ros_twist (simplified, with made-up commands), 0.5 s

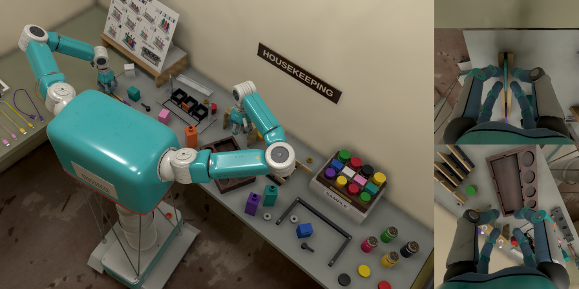R 363 -321 269, -1 -1 -100, 7 100 -1, 35, tips 0 -24 123, 24 0 123, 0 24 123, -24 0 123. L 392 408 47, 0 0 -100, 83 56 0, 22, tips 0 18 123, 17 0 123, 0 -18 124, -17 0 123. Base. Camera -520 -675 1545, 50 25 -83, 50 -86 4

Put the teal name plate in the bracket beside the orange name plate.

right_twist: {linear: {x: 0.000, y: 0.000, z: 0.000}, angular: {x: 0.00, y: 0.00, z: 0.00}}
right_gripper: {position: 0.035}
right_thumb: {thumb_x: 0.000, thumb_y: 0.000, thumb_z: 0.000}
right_index: {index_x: 0.000, index_y: 0.000, index_z: 0.000}
right_middle: {middle_x: 0.000, middle_y: 0.000, middle_z: 0.000}
right_ring: {ring_x: 0.000, ring_y: 0.000, ring_z: 0.000}
left_twist: {linear: {x: 0.000, y: 0.000, z: 0.000}, angular: {x: 0.00, y: 0.00, z: 0.00}}
left_gripper: {position: 0.000}
left_thumb: {thumb_x: 0.000, thumb_y: -0.017, thumb_z: 0.000}
left_index: {index_x: -0.018, index_y: 0.000, index_z: 0.000}
left_middle: {middle_x: 0.000, middle_y: 0.019, middle_z: 0.000}
left_ring: {ring_x: 0.015, ring_y: 0.000, ring_z: 0.000}
cmd_vel: {linear: {x: 0.000, y: 0.000}, angular: {z: 0.000}}
